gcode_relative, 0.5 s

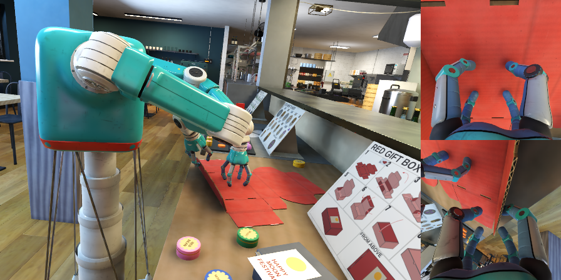R 368 79 834, 43 35 -83, -77 63 -13, 44, tips 0 -29 123, 29 0 124, 0 29 123, -29 0 123. L 488 -14 775, 0 0 -100, 73 69 0, 71, tips 0 41 123, 42 0 123, 0 -43 123, -42 0 123. Base. Camera 87 -877 1180, 30 92 -26, 95 -29 10

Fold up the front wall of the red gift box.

T1 G91 G1 X21.0 Y-97.2 Z1.8 A0.7 B5.2 C-5.7 S43.8
T2 G91 G1 X0.0 Y0.0 Z0.0 A0.0 B0.0 C0.0 S72.8
T2 M100 (middle) 0.0 1.0 0.1
T2 M100 (ring) 1.0 0.0 0.2
